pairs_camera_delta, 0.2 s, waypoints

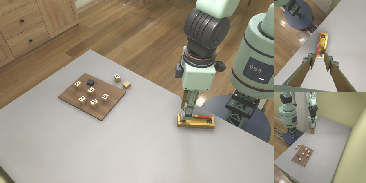R 180 66 814, 1 68 73, -7 73 -68, 38. Base. Camera 730, -2 -67 -74

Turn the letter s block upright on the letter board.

position x=-22 y=-34 z=-5 rotation rx=-1.0 ry=-5.5 rz=-1.0 grip=+3 | base forward=+0 left=+0 turn_left=+0.0
